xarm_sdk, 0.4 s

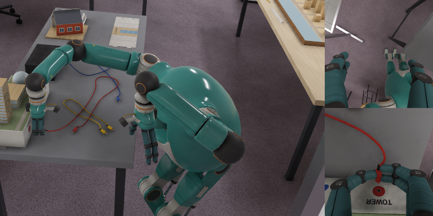R 596 -164 913, 0 0 -100, 40 92 0, 5, tips 0 -12 128, 12 10 130, -12 10 130. L 370 277 1121, 0 0 -100, 0 -100 0, 126, tips 0 75 145, 12 -74 147, -12 -74 147. Base. Camera 837 1115 1951, -44 -69 -58, -88 47 10
right.set_servo_cartesian([595.6, -164.3, 913.2, -179.8, -0.2, 156.3])
right.set_gripper_position(32)
right.move_thumb(0.0, -12.0, 128.5)
right.move_index(11.5, 9.8, 130.2)
right.move_middle(-11.5, 10.1, 130.3)
left.set_servo_cartesian([370.2, 276.5, 1121.5, -180.0, 0.0, 0.0])
left.set_gripper_position(850)
left.move_thumb(0.0, 75.1, 145.4)
left.move_index(11.5, -74.0, 146.6)
left.move_middle(-11.5, -74.0, 146.6)
base.move(0.0, 0.0, 0.0)

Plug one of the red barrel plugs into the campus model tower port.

right.set_servo_cartesian([611.9, -171.6, 915.4, -179.8, -0.2, 156.4])
right.set_gripper_position(0)
right.move_thumb(0.0, 4.2, 117.7)
right.move_index(11.5, -4.7, 121.8)
right.move_middle(-11.5, -4.4, 121.8)
left.set_servo_cartesian([370.3, 276.6, 1121.4, -180.0, 0.0, 0.0])
